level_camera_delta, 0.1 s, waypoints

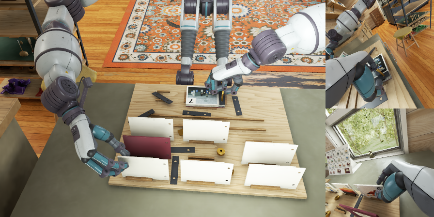R -148 669 489, 76 64 -8, -11 1 -99, 18, tips 21 39 153, 30 78 154, 5 77 154. L 177 744 823, -5 100 0, 100 5 -5, 5, tips 24 -40 132, 27 -75 136, 9 -56 79. Base. Camera 772, -4 70 71, 100 5 0

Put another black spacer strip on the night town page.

R500500500501500500493t501504500i500497500m500496500 L500500500500500500497t500499499i500501499m500500500 B501500500
